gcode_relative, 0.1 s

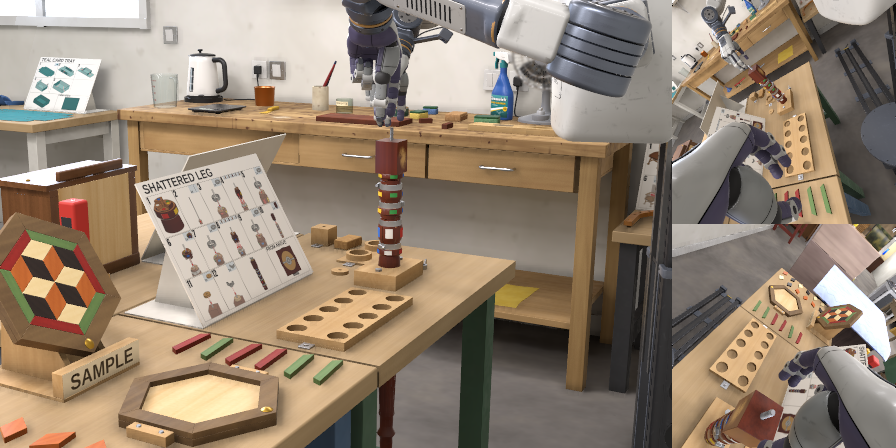R 441 -317 345, -2 -1 -100, 34 94 -2, 69, tips 15 5 124, 23 88 125, 6 89 125, -10 40 66, -21 39 60. L 401 332 434, 0 0 -100, 3 100 0, 31, tips 13 -24 124, 21 -74 125, 4 -67 125, -10 -42 57, -22 -41 51. Base. Camera 282 1686 587, 13 -96 -23, -99 -14 0

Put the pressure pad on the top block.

T1 G91 G1 X0.0 Y0.0 Z0.0 A0.0 B0.0 C0.0 S68.7
T2 G91 G1 X0.0 Y0.0 Z0.0 A0.0 B0.0 C0.0 S31.3
